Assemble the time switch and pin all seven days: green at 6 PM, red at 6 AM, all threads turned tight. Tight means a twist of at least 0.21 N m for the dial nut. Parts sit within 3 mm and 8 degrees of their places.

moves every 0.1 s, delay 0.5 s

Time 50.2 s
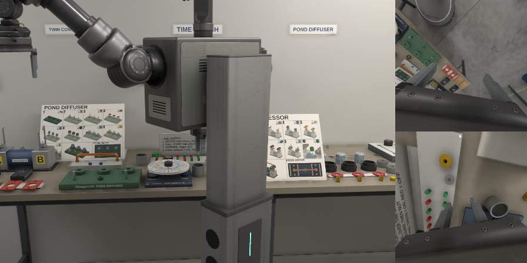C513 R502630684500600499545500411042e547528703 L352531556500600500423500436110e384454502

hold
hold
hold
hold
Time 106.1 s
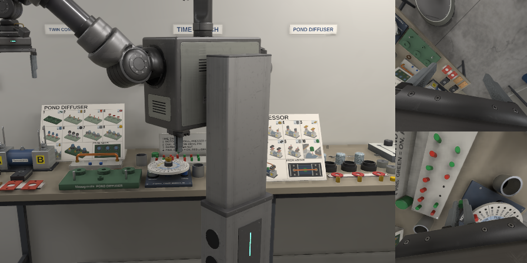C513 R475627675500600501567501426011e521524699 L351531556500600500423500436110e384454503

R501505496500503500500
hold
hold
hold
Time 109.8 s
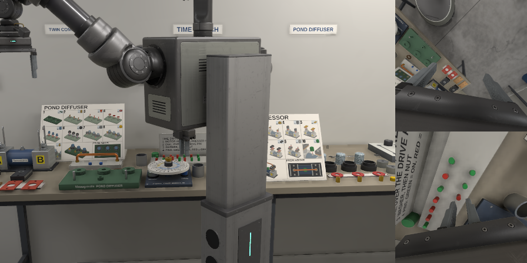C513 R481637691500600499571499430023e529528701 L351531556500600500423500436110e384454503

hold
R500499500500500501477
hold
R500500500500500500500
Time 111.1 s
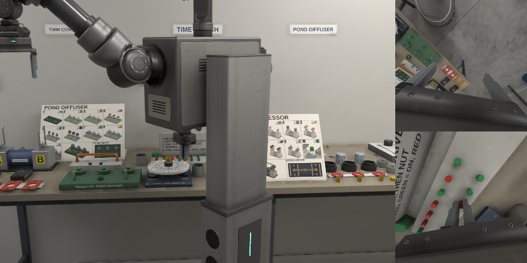C513 R481639692500600500576500435011e529530701 L351531557500600500423500436110e384454503

R501489447499480499500
R501492453500480500500
R502497459500481500500
R501504471500484500500
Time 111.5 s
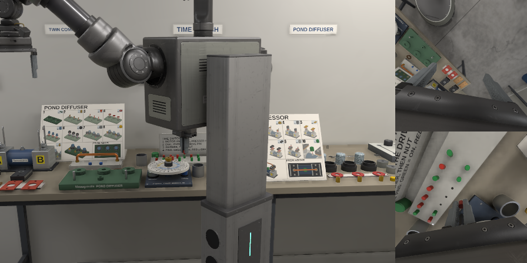C513 R482629681499600501582501443011e528525701 L352531556500600500423500436110e384454503

R501508483499488500500e485505493
R501507493e493503496
Re499502499
R500500500500500500500
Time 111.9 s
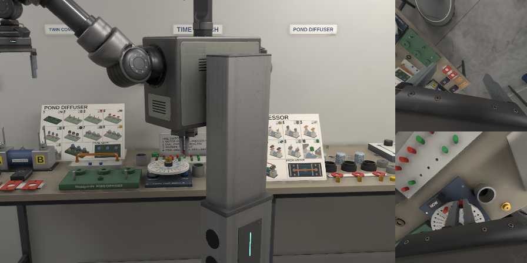C513 R482625660500600500595500469011e517523698 L351531556500600500423500436110e384454503

hold
hold
hold
R500503500
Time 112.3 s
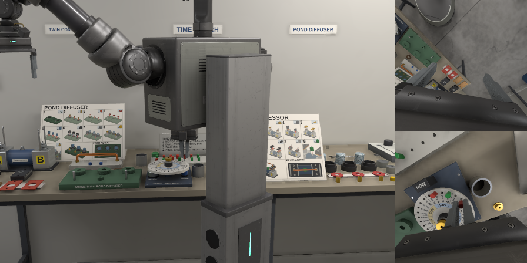C513 R483627652500600500599500485011e511525696 L351531556500600500423500436110e384454503

R500505500
R501507500
R501508500
R500512500
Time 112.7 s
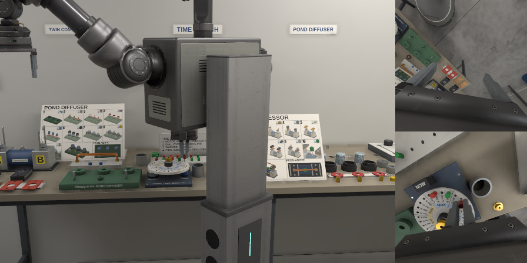C513 R483627652500600500599500485011e511525696 L352531556500600500423500436110e385454503

R500515500
R500512499
hold
hold
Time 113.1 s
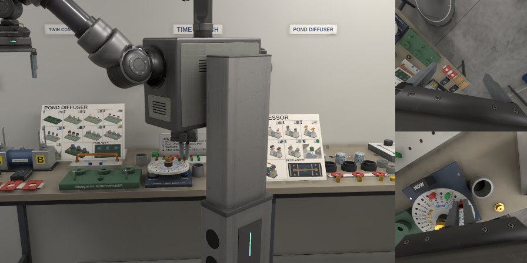C513 R483629652500600500599500485011e511527696 L352531556500600500423500436110e385454503

hold
R500504499
R500501499500500500512
R500500499
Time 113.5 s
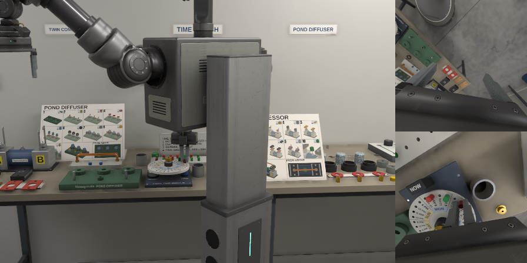C513 R483631652500600500599500485011e511530695 L352531556500600500423500436110e384454503

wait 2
R500497500
R500488501
R501478504
R503474516500503500500
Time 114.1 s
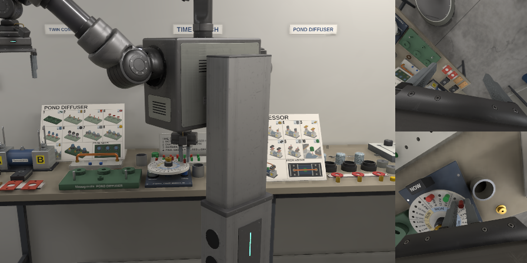C513 R483632652500600501599500485023e510530695 L351531556500600500423500436110e385454503

R506477530500506500500
R508491543499510500500e537485513
R510506550499513500500
R510517551500514500500
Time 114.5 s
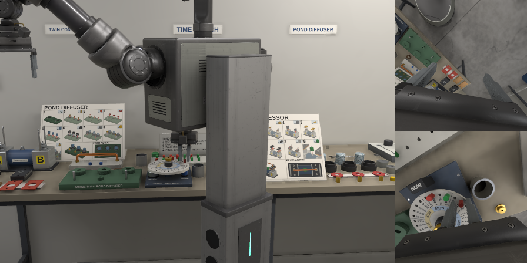C513 R483630652500600500599500486023e511528695 L352531556500600500423500436110e385454503

R510521549500515500500
R509524547501515500500
R508526543501515500500
R506529533501514500500
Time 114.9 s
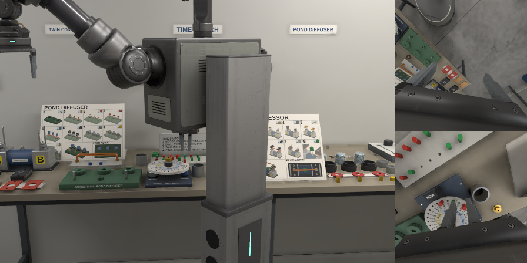C513 R485621662500600500598500478023e521520699 L351531556500600500423500436110e384454503

R503528520500514500500
R502523508500512500500e497515498
R500515502500509500500
R500507499
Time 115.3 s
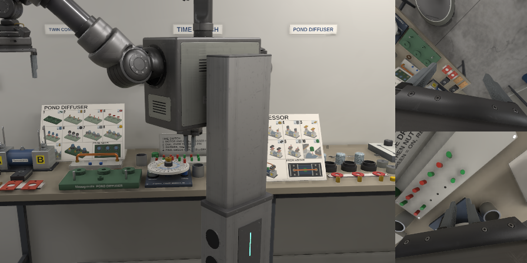C513 R488629683500600500591500458023e534524702 L352531557500600500423500436110e384454503

R500502499
hold
hold
R500500500500500500477
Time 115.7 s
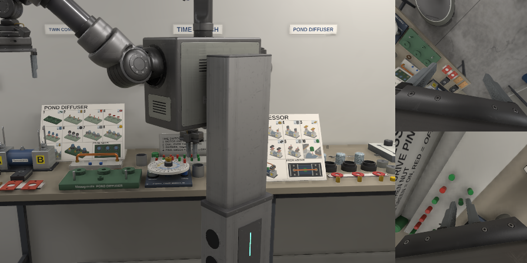C513 R490640693500600499581499441023e536531702 L352531557500600500423500436110e384454503

hold
hold
hold
R500498500
R500488500
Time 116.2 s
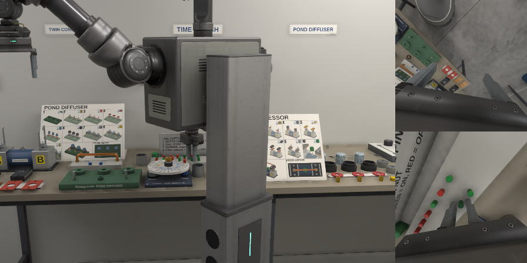C513 R490642692500600500579499438023e536533702 L352531556500600500423500436110e384454503

R499477497501500501500
R498471484501499501500
R497469469500497500500
R496472456500494499500
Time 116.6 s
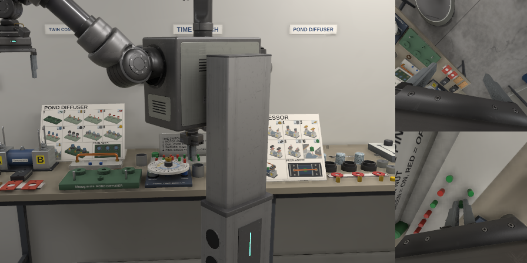C513 R490642692501600500579499438011e535532702 L351531556500600500423500436110e384454503

R495475450499492499500e477486497
R494479447499491500500e470488494
R494481445499491500500
R494485444500491500500
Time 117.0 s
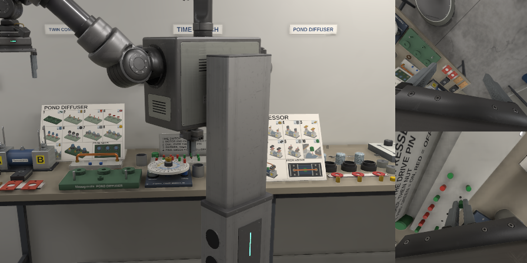C513 R490635690499600501579501439011e537528702 L352531557500600500423500436110e384454503

R495491444500492499500
R495502453500492500500
R496513464499492500500
R498518479499493500500
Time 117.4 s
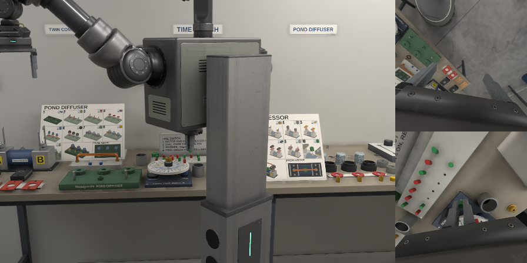C513 R488623668500600500586501448011e526521701 L351531556500600500423500436110e385454503

R500517491500495500500
R501510498500497500500
hold
R500500500
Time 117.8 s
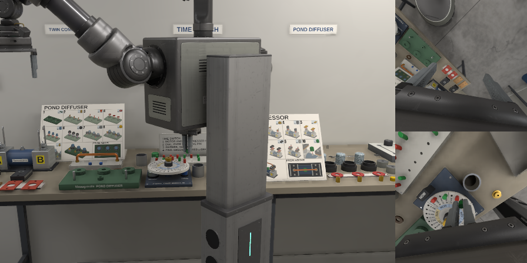C513 R486621647500600501591501459011e508525694 L351531556500600500423500436110e384454503

hold
hold
R500502500
R500505500
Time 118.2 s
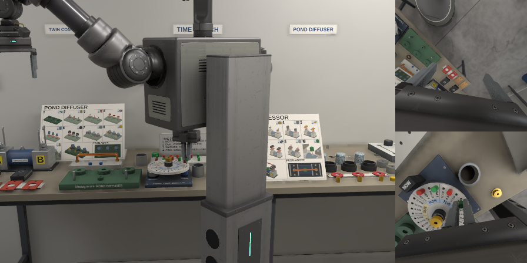C513 R485627643500600500594500465011e506529693 L352531557500600500423500436110e384454503

R500507500
R500508500
R500511500
R500515500e500509499
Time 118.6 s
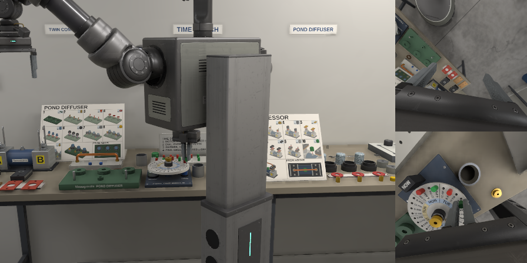C513 R485627643500600500594500465011e506529693 L351531556500600500423500436110e384454503

R500512500e501508499
hold
hold
hold
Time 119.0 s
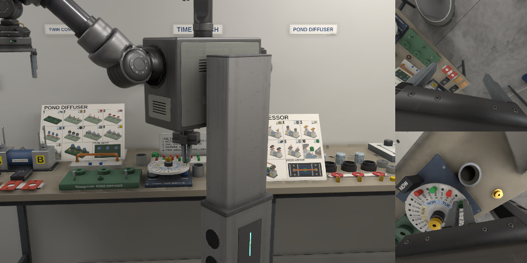C513 R485629643500600500594500465011e506532693 L352531556500600500423500436110e384454503

R500503500
R500501500500500500512
R500500500
hold
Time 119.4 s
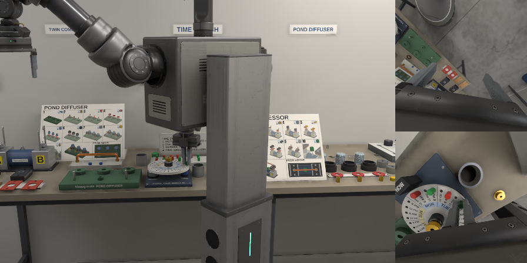C513 R485631643500600500594500465011e506533693 L352531556500600500423500436110e384454503

hold
R500498500
R500488500
R498477502
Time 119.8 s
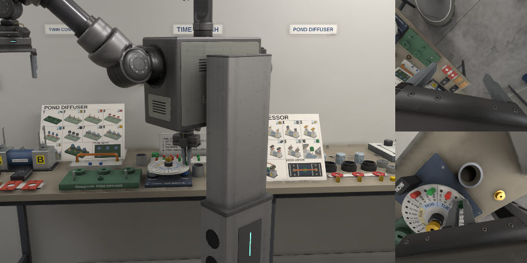C513 R485631643500600501594500465014e506533693 L352531556500600500423500436110e384454503

R491469511500501500500
R483468521500503500500
R475477532500505500500
R470491538500506500500e510483505
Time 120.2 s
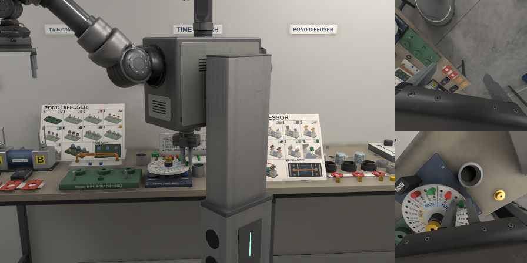C513 R485631643500600500594500465023e506533693 L352531556500600500423500436110e384454503

R468503541499506500500
R466508542500506500500
R467512541500506500500
R468513540501506501500
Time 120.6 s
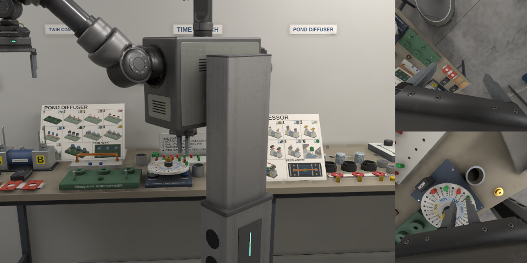C513 R481619649500600500593500462023e507522694 L351531556500600500423500436110e384454503

R469516540501506501500
R469519539500506501500
R471524537500506500500e480517489
R474529533501506500500e476520486
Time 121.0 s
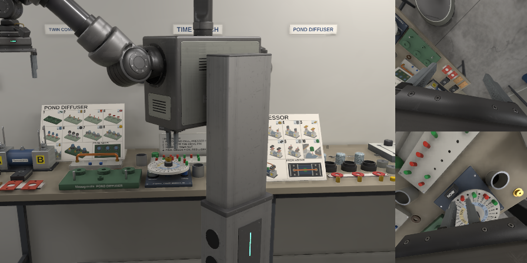C513 R467620665500600500589499454023e510519695 L352531556500600500423500436110e384454502

R481532522501506500500
R490532511501506500500
R498526503501505500500
R500517500501504501500
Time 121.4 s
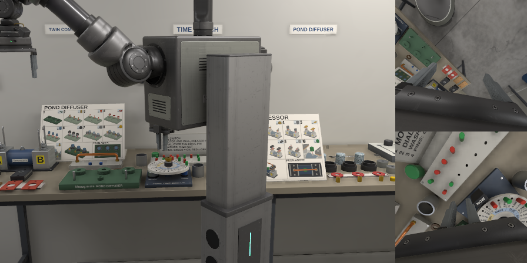C513 R454627682500600499585500447023e506524693 L352531556500600500423500436110e384454502

R500508500
hold
hold
hold
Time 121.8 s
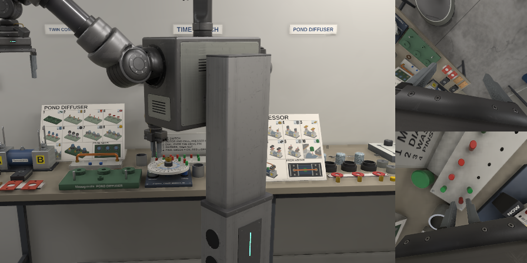C513 R448639690501600500580499440023e498533688 L351531556500600500423500436110e384454503

R500500500500500500477
hold
hold
hold
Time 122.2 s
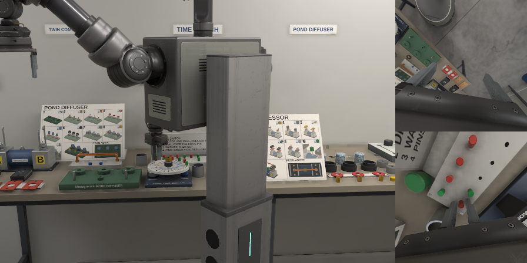C513 R448642690500600500578500438023e498537687 L352531556500600500423500436110e384454503

R501494500
R501483500
R502470496500499500500
R507461489500498500500
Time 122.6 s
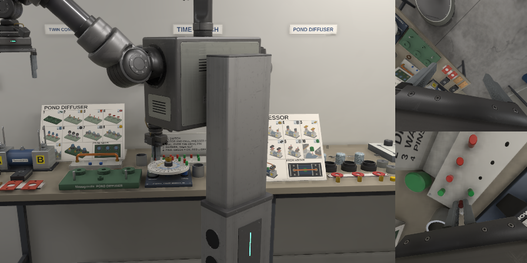C513 R448642690500600500578500438011e498537687 L351531556500600500423500436110e384454503

R513460479500497500500e513468511
R521468469499495499500
R525478461499494499500
R528487458499494499500
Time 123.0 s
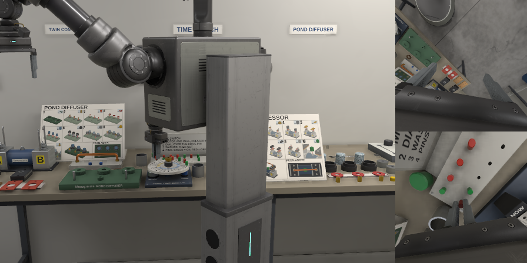C513 R448638690500600501578501438011e498535688 L351531556500600500423500436110e384454503

R529493456499494500500
R529496456500494500500
R529498455500494500500e497499499
R529499456500494499500
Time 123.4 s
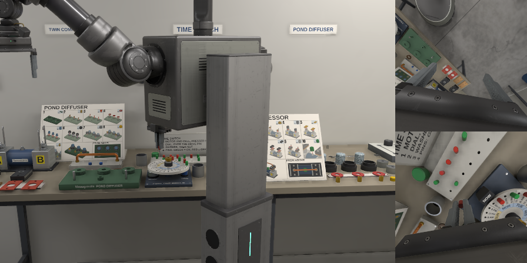C513 R454623680500600500582501443011e504523692 L352531556500600500423500436110e384454502

R529500456499494499500
R528502456499493499500
R527506458499493500500
R524510464500494500500
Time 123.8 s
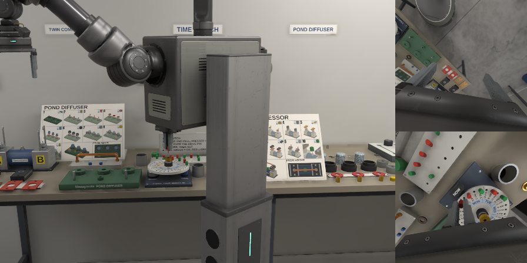C513 R467620660499600501587501451011e508521694 L352531557500600500423500436110e384454503

R518513473500495500500
R510514484500496499500
R505512492500497499500
hold
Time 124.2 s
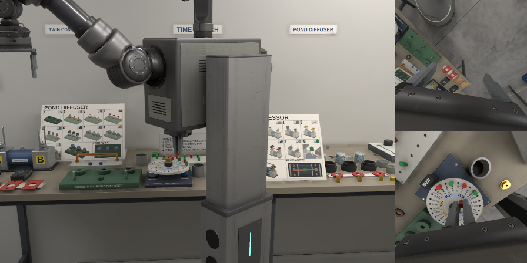C513 R477621645500600500591500458011e504523692 L352531556500600500423500436110e385454503

hold
hold
hold
R499502500
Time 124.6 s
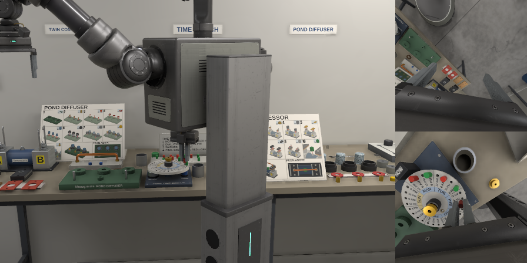C513 R484626635500600500593500464011e498530688 L351531556500600500423500436110e385454503

R499504500
R500506499
R500508500
R500512500
R500517500e504513501
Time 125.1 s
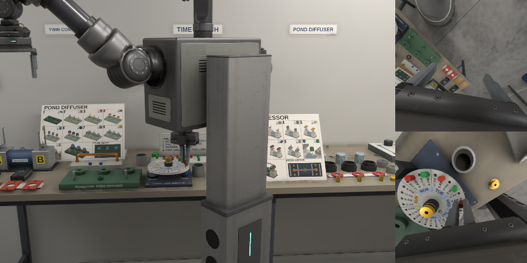C513 R484627635500600500594500465011e497532688 L352531556500600500423500436110e385454503

R500512500e502508500
Re502505501
hold
hold
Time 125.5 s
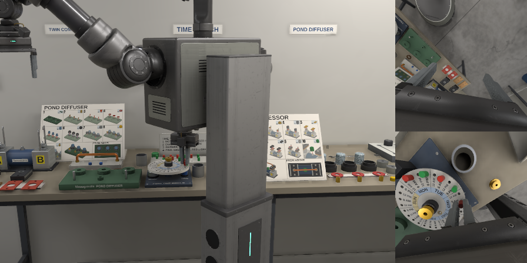C513 R484629634500600500594500465011e497534687 L352531556500600500423500436110e385454503

hold
R500504500
R500501500499500500512
R500500500
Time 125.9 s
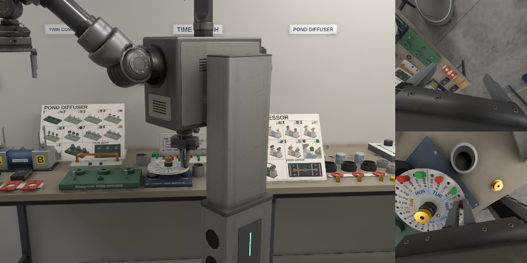C513 R484631635500600501594500465011e498536687 L352531556500600500423500436110e384454503

R500500500500500501500
hold
R500498500
R500489501
R501479506
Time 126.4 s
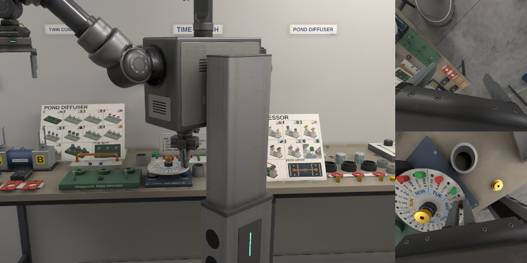C513 R484631635500600500594500465012e498536688 L351531556500600500423500436110e384454503

R506480521
R510487538
R514497551e556486528
R515504555e558491523
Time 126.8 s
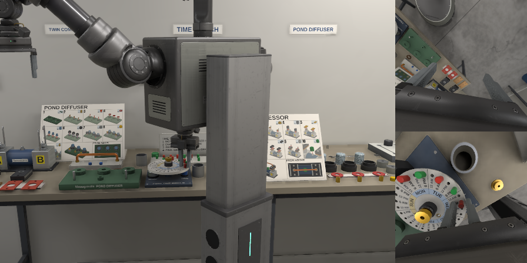C513 R484631635499600500594501465023e498535688 L352531556500600500423500436110e384454503

R516509557
R515511556
R514512554
R514513554
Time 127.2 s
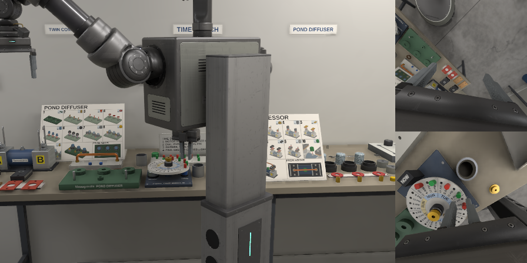C513 R486624642500600500594501465023e506528693 L351531556500600500423500436110e384454503

R515516554
R514519551e523504501
R510522537
R505523522
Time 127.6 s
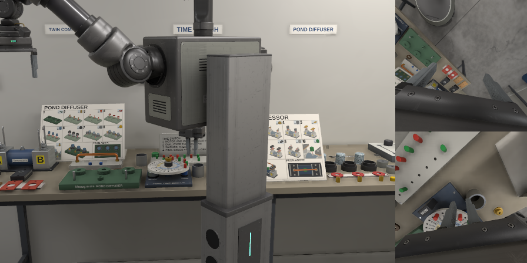C513 R492627665499600500594500465023e530526701 L352531557500600500423500436110e384454502

R502521509
R500515503
hold
R500502500
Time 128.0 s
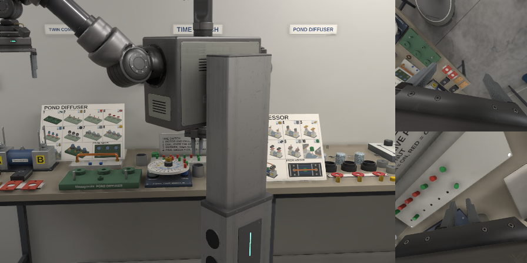C513 R497634687500600500593500465023e544528703 L352531556500600500423500436110e384454502

hold
hold
hold
R500500500500500500477
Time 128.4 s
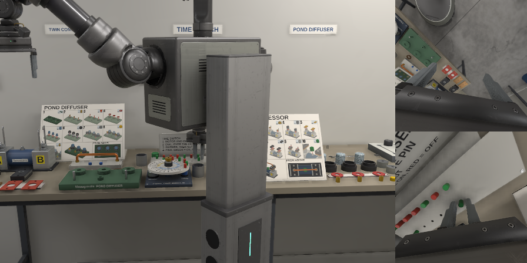C513 R499642693500600500594500465023e545532703 L351531556500600500423500436110e384454503

hold
hold
hold
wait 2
R500493499
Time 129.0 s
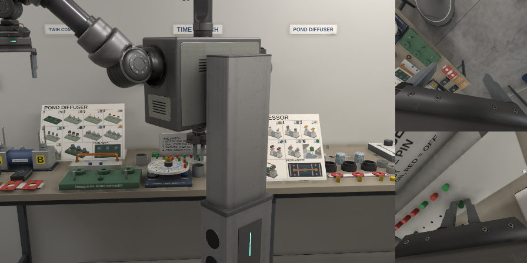C513 R499642693499600500594501465023e545533703 L351531556500600500423500436110e384454503

R500482499
R497474492
R493471476
R489474462500500499500
R486478455e472489499
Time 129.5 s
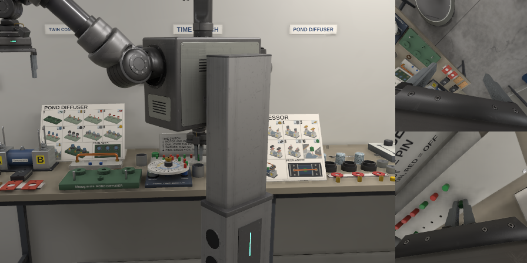C513 R499642693499600500594501465011e545533703 L351531556500600500423500436110e384454503

R484483453e466491498
R484485451
R485487451
R485487450
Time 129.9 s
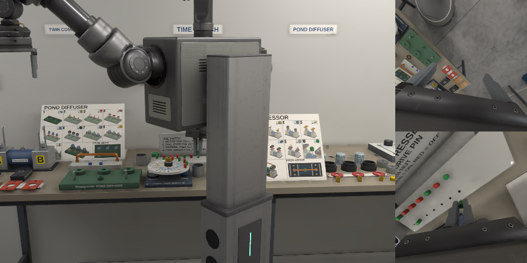C513 R496631685499600501594501465011e543527703 L352531556500600500423500436110e384454503

R485487450
R485488450e447496483
R484491450e443495477
R484495449
